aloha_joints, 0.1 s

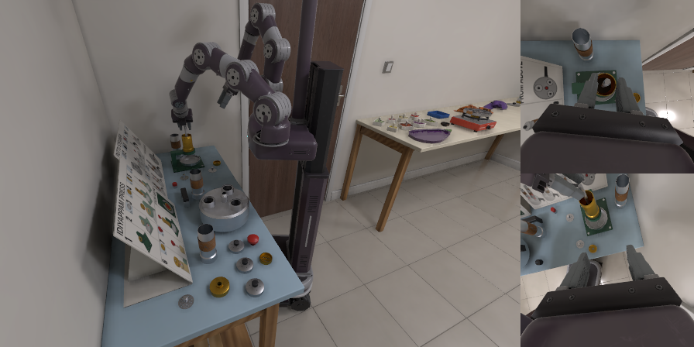R joints 52 -15 42 124 62 34 55, 313 -330 315, 50 17 -85, 33 -94 0, 67. L joints -33 53 7 80 64 28 79, 490 -207 224, 11 -58 -81, -98 -19 0, 34. Torso joints 780. Base. Camera 104 1021 690, -1 -86 -52, -100 0 2
[-0.580, 0.924, 0.124, 1.388, 1.117, 0.493, 1.385, 0.36, 0.901, -0.259, 0.725, 2.156, 1.075, 0.600, 0.966, 0.71, 0.780, 0.000, 0.000, 0.000]

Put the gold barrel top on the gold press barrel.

[-0.537, 0.775, 0.173, 1.557, 1.234, 0.471, 1.245, 0.36, 0.739, -0.187, 0.712, 2.076, 0.962, 0.528, 1.099, 0.71, 0.781, 0.000, 0.000, 0.000]
